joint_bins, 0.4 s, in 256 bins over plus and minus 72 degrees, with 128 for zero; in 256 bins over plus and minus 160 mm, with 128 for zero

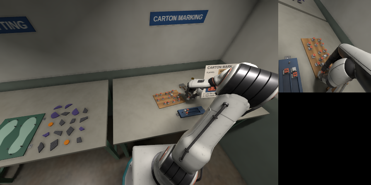R joints 46 29 93 17 82 -140, 529 -292 100, 1 1 -100, 62 79 1, 0, tips 21 51 176, 23 80 178, 9 62 93, -14 58 82, -30 58 74. Torso joints 463. Base. Camera 21 151 729, 67 -3 -74, -5 -100 0

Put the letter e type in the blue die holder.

143 111 152 148 100 154 0 128 128 128 128 128 128 128 129 127 128 129 128 128 129 127 128 128 128 128
